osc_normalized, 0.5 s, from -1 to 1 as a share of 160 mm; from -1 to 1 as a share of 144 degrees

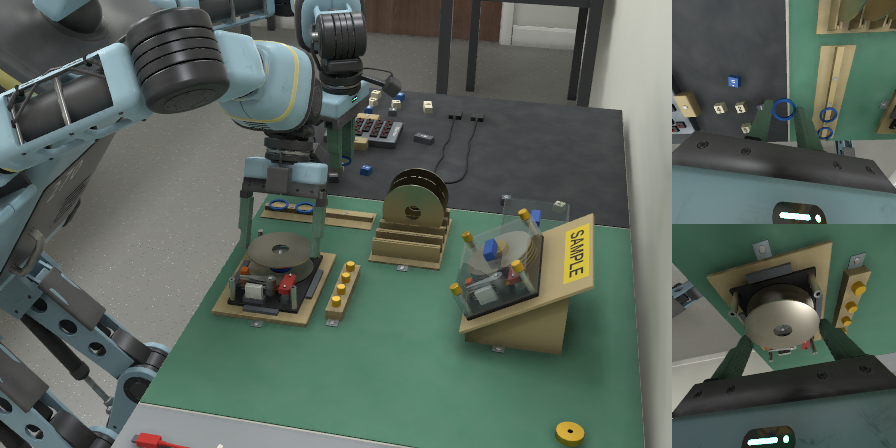R 429 -33 58, 0 -42 -91, 100 0 0, 93. L 457 235 73, 0 1 -100, -26 -97 -1, 31. Base. Camera 774 -1112 765, -20 84 -51, 97 23 0

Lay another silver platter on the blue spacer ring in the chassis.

[0.000, 0.000, -0.052, 0.000, 0.000, 0.000, -0.51, 0.000, 0.000, 0.000, 0.000, 0.000, 0.000, 0.61, 0.000, 0.000, 0.000]
